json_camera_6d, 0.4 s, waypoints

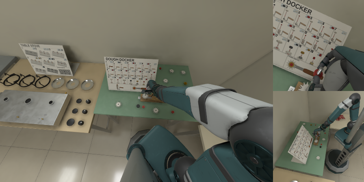R 75 -12 684, -32 39 86, 19 -87 46, 9, tips 17 29 106, 18 62 108, 6 45 66. Base. Head 50 62. Camera 763, 0 -47 -88
{"arm": {"position": [0.075, -0.012, 0.684], "rotation": [-0.928, -0.314, -0.203, 0.193, -0.867, 0.460], "gripper": 0.009, "thumb": [0.017, 0.029, 0.106], "index": [0.018, 0.062, 0.108], "middle": [0.006, 0.045, 0.066]}, "base": [0.000, 0.000, 0.000], "head": [0.865, 1.084]}

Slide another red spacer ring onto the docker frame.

{"arm": {"position": [0.075, 0.011, 0.729], "rotation": [-0.928, -0.314, -0.203, 0.193, -0.867, 0.459], "gripper": 0.006, "thumb": [0.017, 0.031, 0.105], "index": [0.019, 0.058, 0.106], "middle": [0.006, 0.045, 0.066]}, "base": [0.000, 0.000, 0.000], "head": [0.864, 1.084]}
